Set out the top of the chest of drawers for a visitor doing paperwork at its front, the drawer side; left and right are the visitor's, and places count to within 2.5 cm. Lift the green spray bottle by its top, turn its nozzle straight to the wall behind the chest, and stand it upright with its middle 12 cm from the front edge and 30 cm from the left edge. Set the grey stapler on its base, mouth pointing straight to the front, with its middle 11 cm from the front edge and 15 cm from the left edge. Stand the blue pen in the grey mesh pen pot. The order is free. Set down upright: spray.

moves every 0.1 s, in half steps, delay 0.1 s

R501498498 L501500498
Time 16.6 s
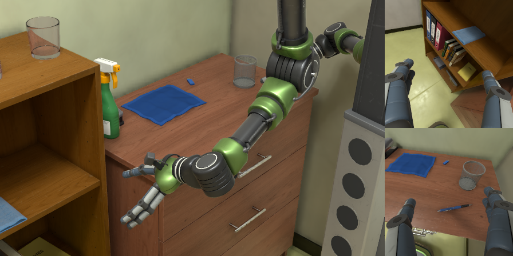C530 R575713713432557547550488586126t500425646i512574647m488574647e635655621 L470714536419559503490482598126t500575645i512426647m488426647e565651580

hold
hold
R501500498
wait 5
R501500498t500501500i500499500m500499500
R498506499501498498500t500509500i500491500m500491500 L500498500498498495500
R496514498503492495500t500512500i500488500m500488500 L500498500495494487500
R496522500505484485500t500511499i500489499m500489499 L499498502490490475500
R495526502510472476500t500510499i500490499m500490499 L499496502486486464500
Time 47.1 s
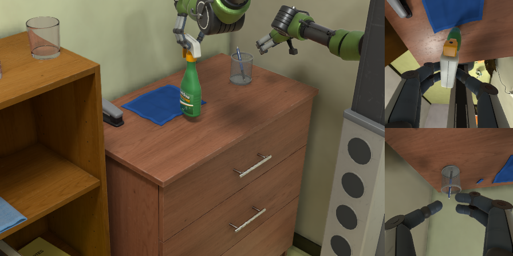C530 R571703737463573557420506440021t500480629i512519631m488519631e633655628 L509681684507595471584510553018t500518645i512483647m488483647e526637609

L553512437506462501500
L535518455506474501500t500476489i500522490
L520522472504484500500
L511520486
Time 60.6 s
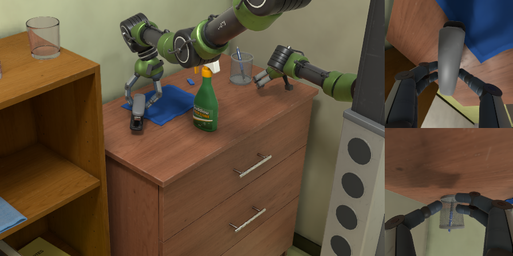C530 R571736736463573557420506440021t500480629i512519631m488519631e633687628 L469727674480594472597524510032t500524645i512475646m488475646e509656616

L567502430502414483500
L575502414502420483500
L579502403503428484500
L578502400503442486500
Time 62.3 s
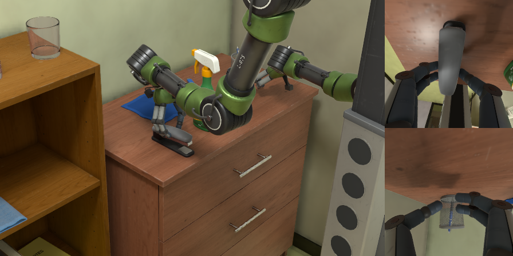C530 R571736736463573557420506440021t500480629i512519631m488519631e633687628 L492734645515595471570510570035t500526646i512474646m488474647e527682582

L501498498t500499500i500501500m500500501
Lt500501500i500499500m500499500
Lt500502500i500497500m500497500
L501496498t500503500i500496500m500496500
L500490500t500508500i500492500m500492500
L497476501t500510500i500492500m500492500
L496460505502498501500t500507500
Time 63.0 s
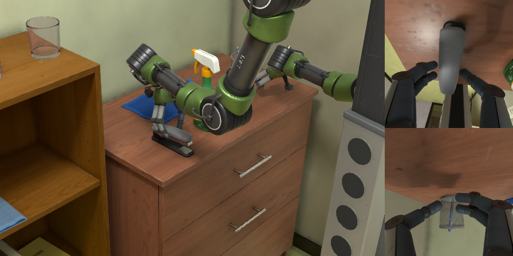C530 R571736736463573557420506440021t500480629i512519631m488519631e633687628 L492733646515595471570510570049t500534646i512467646m488467647e527682583

L492436507511498505500
L488414510522496513500
L487400509538500523500i500499500
L488396507548502530500
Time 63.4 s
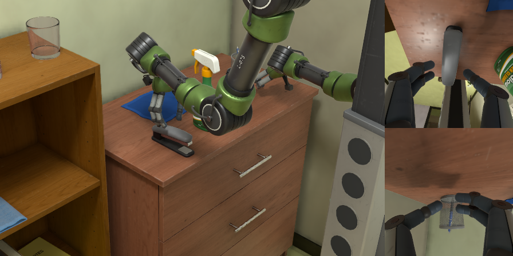C530 R571736736463573557420506440021t500480629i512519631m488519631e633687628 L490721648509598482569507572055t500537646i512465646m488465646e528683581

L490404506550504531500
L493418505544504528500
L494438504532502520500
L495456502521500512500
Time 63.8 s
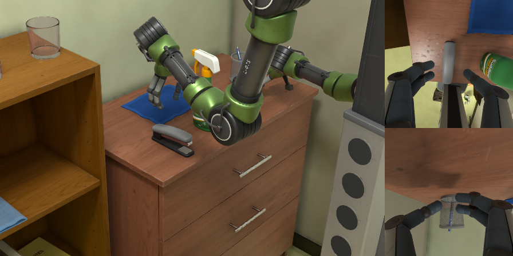C530 R571736736463573557420506440021t500480629i512519631m488519631e633687628 L488707649493600507570500572055t500537646i512464646m488465646e533685574

L496472503
hold
hold
hold
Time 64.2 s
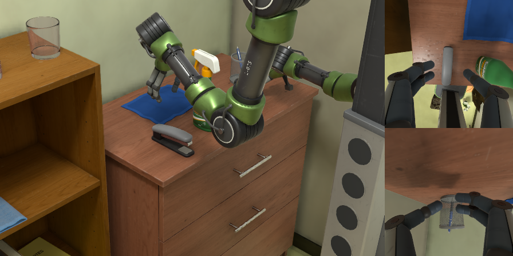C530 R571736736463573557420506440021t500480629i512519631m488519631e633687628 L487704650491599511570498572055t500537646i512464646m488465646e533685573

hold
hold
hold
hold
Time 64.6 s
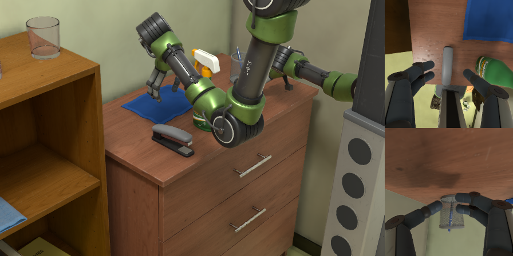C530 R571736736463573557420506440021t500480629i512519631m488519631e633687628 L487704650491599511570498572055t500537646i512464646m488465646e533685573

hold
hold
hold
hold
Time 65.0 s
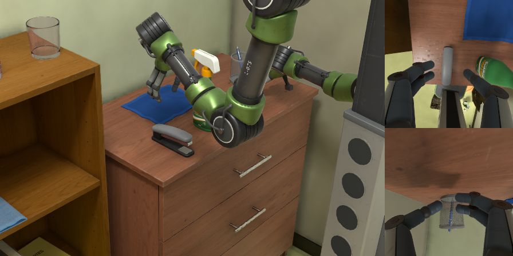C530 R571736736463573557420506440021t500480629i512519631m488519631e633687628 L487704650491599511570498572055t500537646i512464646m488465646e533685573

done
